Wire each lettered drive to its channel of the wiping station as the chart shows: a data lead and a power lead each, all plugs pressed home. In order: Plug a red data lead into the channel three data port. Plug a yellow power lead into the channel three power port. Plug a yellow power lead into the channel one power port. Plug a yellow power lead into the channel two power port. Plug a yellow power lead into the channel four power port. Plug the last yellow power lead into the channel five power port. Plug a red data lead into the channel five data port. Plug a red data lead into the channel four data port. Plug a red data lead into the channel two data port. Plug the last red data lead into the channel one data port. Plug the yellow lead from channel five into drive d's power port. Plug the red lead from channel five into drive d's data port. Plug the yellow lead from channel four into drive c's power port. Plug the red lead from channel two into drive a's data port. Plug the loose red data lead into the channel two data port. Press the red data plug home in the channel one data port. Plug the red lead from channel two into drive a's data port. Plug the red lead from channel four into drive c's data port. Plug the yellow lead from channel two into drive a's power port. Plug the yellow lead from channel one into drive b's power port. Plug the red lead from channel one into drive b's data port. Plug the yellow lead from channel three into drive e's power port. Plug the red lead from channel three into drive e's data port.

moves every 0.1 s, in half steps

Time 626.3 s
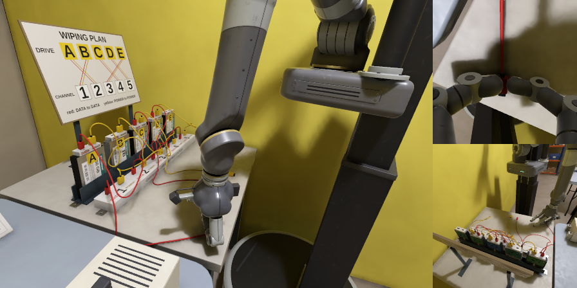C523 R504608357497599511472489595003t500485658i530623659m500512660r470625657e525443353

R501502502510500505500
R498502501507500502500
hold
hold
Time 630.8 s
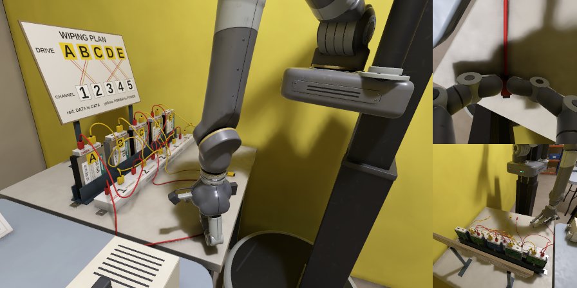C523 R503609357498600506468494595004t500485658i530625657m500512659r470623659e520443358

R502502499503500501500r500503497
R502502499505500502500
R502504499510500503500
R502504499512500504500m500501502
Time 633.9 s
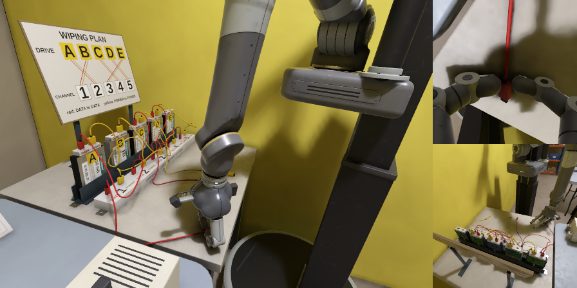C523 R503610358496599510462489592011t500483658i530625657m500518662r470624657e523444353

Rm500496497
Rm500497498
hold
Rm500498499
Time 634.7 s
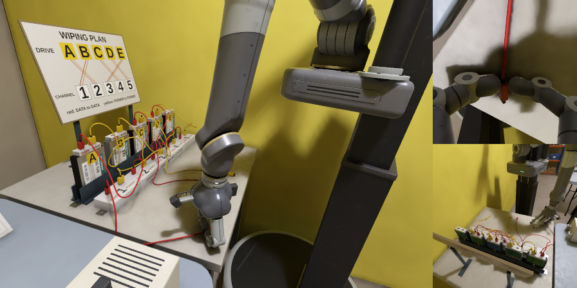C523 R503610358496599510462489592009t500483658i530625657m500514659r470624657e523444353

Rm500499500
R501498502499500498500t500497499m500503500
R501496502497500499500t500496499m500504500
R500494500495500498500t500496499
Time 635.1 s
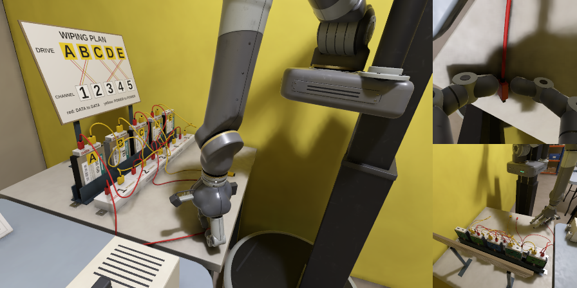C523 R503610358496600508462491592014t500480657i530625657m500517659r470624657e523443355

R503492501492500495500t500498500m500502501
R503490501490500495500
R502492499490500497500
R501494497
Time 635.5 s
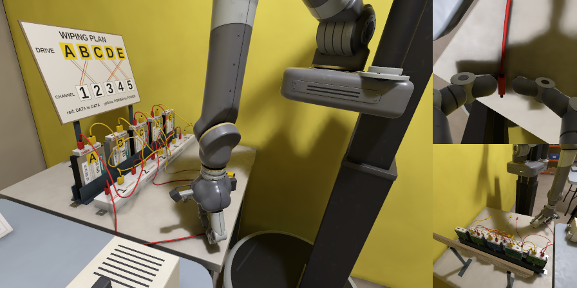C523 R503608358499600502462498592017t500479657i530625657m500519660r470624657e517441363

hold
hold
R501500502
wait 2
R501500502
hold
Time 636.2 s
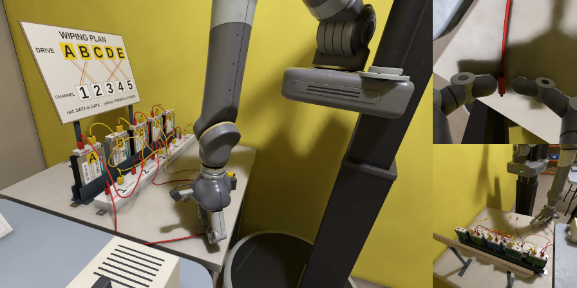C523 R503608358499600502462498592017t500479658i530625657m500519660r470624657e517441364

hold
R502500499
R503502497
R502502495
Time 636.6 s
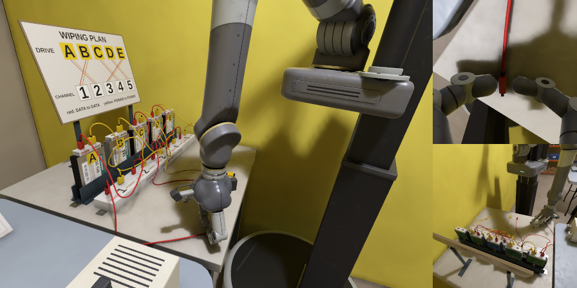C523 R504608358499600502462498592017t500479658i530625657m500519660r470624657e517441363

R503502492
R505502490
R505502490
R503500490
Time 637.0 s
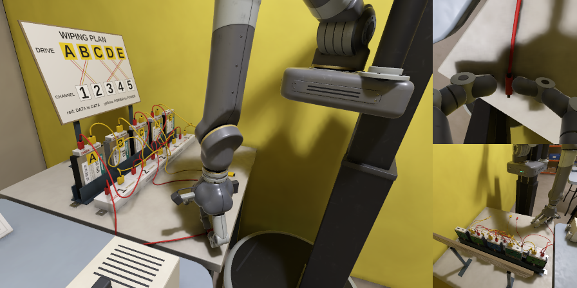C523 R504608356499600502462498592017t500479658i530625657m500519660r470624657e518441362

R503498492
R503498492
R503500492
R503502492
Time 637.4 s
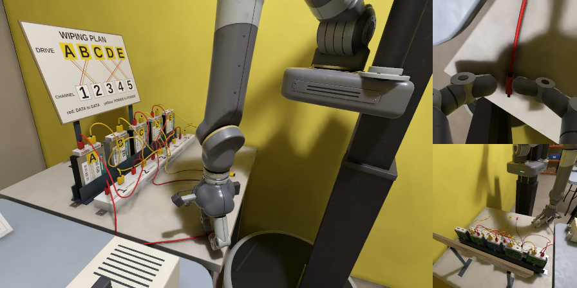C523 R505608354499600502462498592017t500479658i530625657m500519660r470624657e519441360

R503502492
R503502492
R502502495
hold
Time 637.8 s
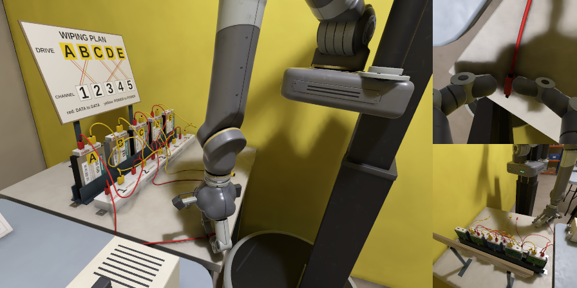C523 R506609353499600502462498592017t500479658i530625657m500519660r470624657e520442359

R500498500
hold
R500496500
hold
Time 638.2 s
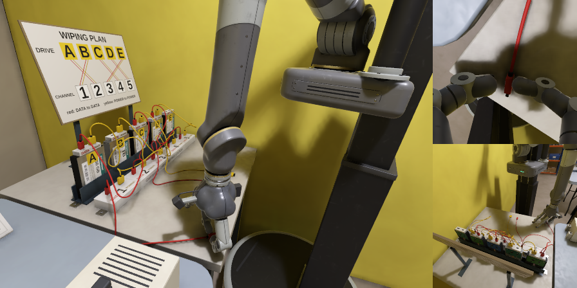C523 R506608353499600502462498592017t500479658i530625657m500519660r470624657e520441359

hold
hold
hold
R499500503
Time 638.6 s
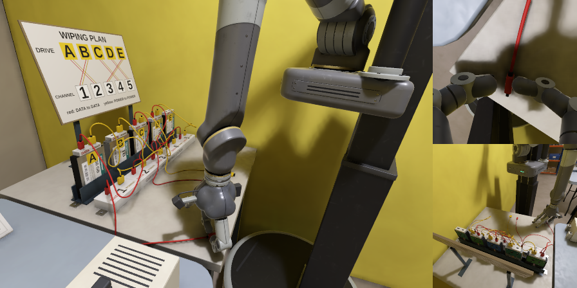C523 R506608353499600502462498592017t500479658i530625657m500519660r470624657e520441359

R498500505504502500500
R497502508508506503500
R497502508510506505500
R498500507510506503500
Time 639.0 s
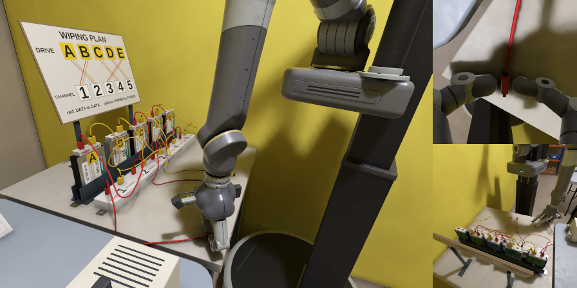C523 R505608354497600508465492593017t500479658i530625657m500519660r470624657e523442355

R498500505505504502500
R497500503503502503500
hold
R502500499
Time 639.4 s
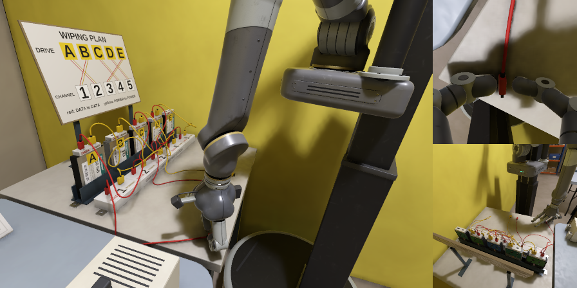C523 R504608355496599510467490594017t500479658i530625657m500519660r470624657e526443352

Rt500505501m500495500
Rt500506501
Rt500505500m500495500
Rt500504500m500495500
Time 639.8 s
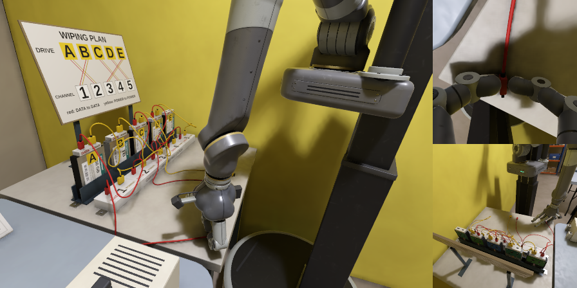C523 R505609355496599510467489594008t500483658i530625657m500514660r470624657e526443351

Rt500504500m500495500
Rm500495500
Rt500500498i500499501m500497498
Rt500502497i500497503m500495496r500496504
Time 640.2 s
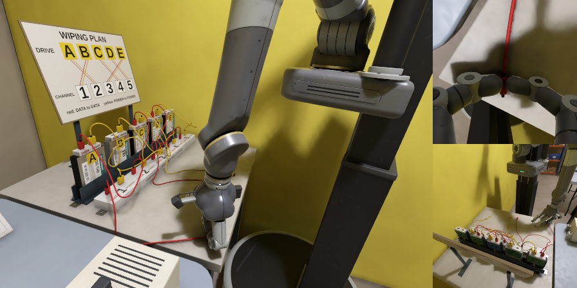C523 R505608355496599510467489594003t500484658i530624657m500511661r470624657e526443351

R500500500i500496504r500493506
R500492500t500504498i500494505m500495498r500493506
R501482502500498500500i500492506r500496503
R501464504i500492506m500494498r500495503
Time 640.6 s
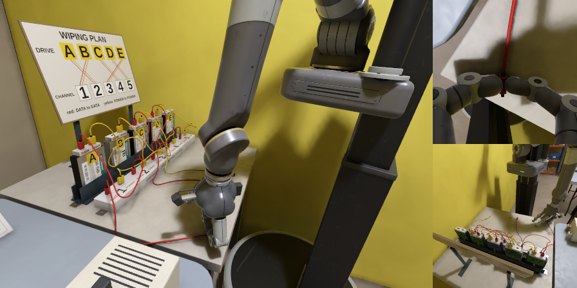C523 R505606355496599510466489593002t500485658i530617663m500510660r470617663e527441352

R505452507t500505498i500492505m500493497r500494504
R514454518502508499500i500493505m500492496r500492505
R525462536502516499500t500506497i500493505r500492505
R535470551503524501500i500494504m500491495r500492505
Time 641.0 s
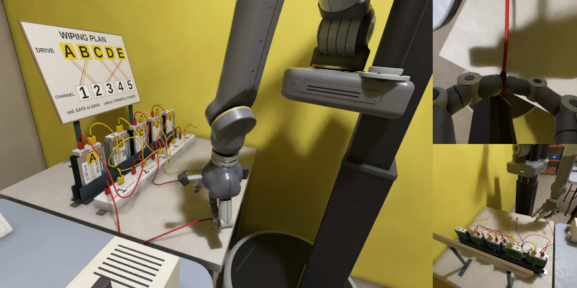C523 R509596361497599511474489596002t500485658i530608669m500510660r470608669e530431355

R541478561504528500500t500507496i500493504m500490494r500493504
R542486563504526499500i500494503m500489494r500493504
R537492563502520499500t500508496i500493504r500493504
R532500560502510499500i500494503m500488493r500494503
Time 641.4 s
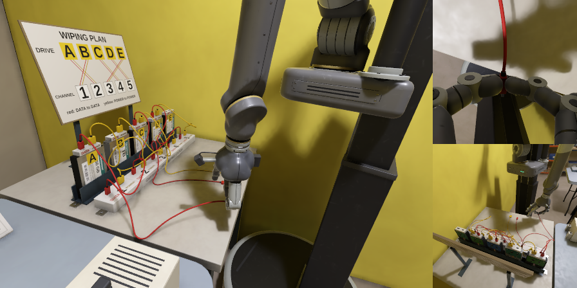C523 R517593375499599513491487599002t500485658i530600674m500510660r470600674e529427359

R529506557502504499500i500494503r500495502
R528510556502500499500
R523512553
R512518542r500499501
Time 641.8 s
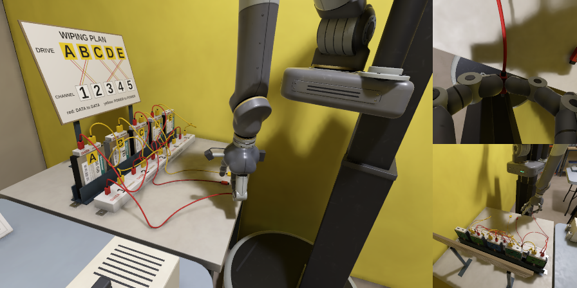C523 R522595386499599514491486599002t500485658i530596676m500510660r470596675e523429364

R499524524
R484532504500502500500
R474534489500504500500
R478526487
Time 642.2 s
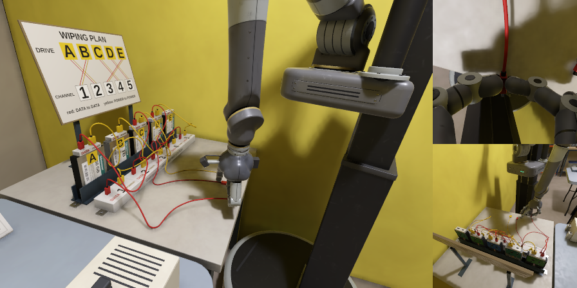C523 R519603387500599514493486599002t500485658i530596676m500510660r470595676e518435366

R486516491500502500500
R493506494
hold
hold
R498504501
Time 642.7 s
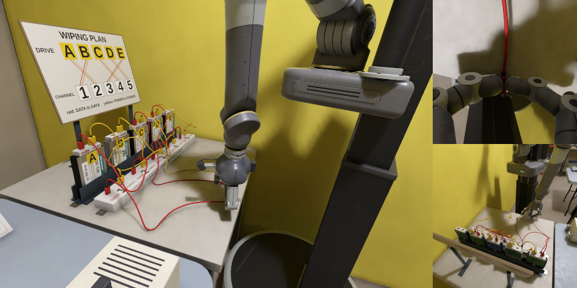C523 R518604386500599514494486599002t500485658i530596676m500510660r470595676e517437365

R497508499498498501500
R495514498498496501500
R493518498498496501500
R495516498498496501500
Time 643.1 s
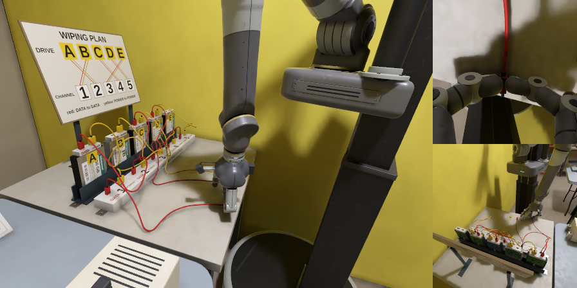C523 R517607386499599513492487599002t500485658i530596676m500510660r470595676e515440365

R497510499t500506496i500499500m500491495
Rt500502499m500497499
Rt500499500i500501500m500501500
Rt500497500i500501500m500502500
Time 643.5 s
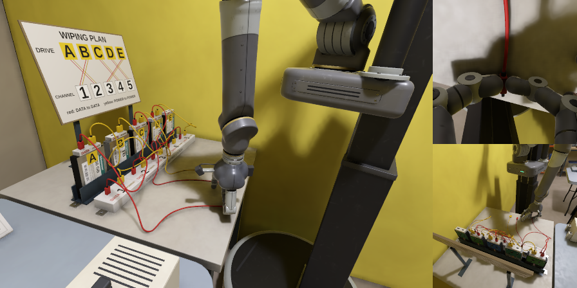C523 R516608386499599512490488599002t500485658i530595676m500511660r470595676e515441366

Rt500496500m500504500
Rt500495500m500505500
Rt500489500i500514492m500512500r500514492
Rt500492500i500517490m500510500r500519489
